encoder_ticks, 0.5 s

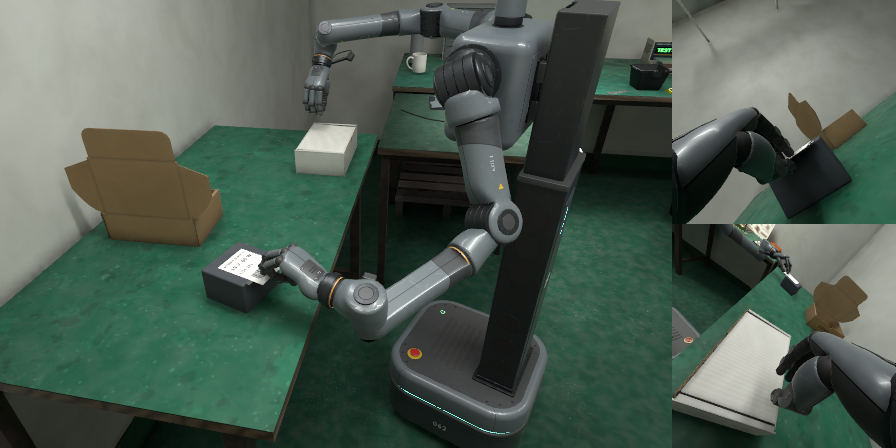R joints 83 43 -78 64 131 -71 -74, 637 -80 147, -1 2 -100, -22 98 2, 21, tips 17 28 124, 25 65 125, 6 65 125, -14 65 121. L joints -29 11 55 82 -49 64 75, 268 615 80, 84 6 -55, -54 -4 -84, 3, tips 17 -35 124, 24 -55 125, 6 -55 126, -13 -40 66. Torso joints 642. Base. Camera -258 1156 662, 48 -70 -54, -83 -55 -2
2993,2538,1156,2777,3535,1243,1211,21,17,28,124,25,65,125,6,65,125,-14,65,121,1721,2176,2674,2986,1490,2774,2896,3,17,-35,124,24,-55,125,6,-55,126,-13,-40,66,642,0,0,2048

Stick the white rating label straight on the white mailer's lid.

2993,2537,1156,2777,3535,1243,1211,20,17,29,123,25,65,125,6,65,125,-15,65,121,1721,2177,2673,2985,1489,2774,2896,0,18,-42,121,23,-48,123,6,-50,123,-13,-40,61,642,0,0,2048
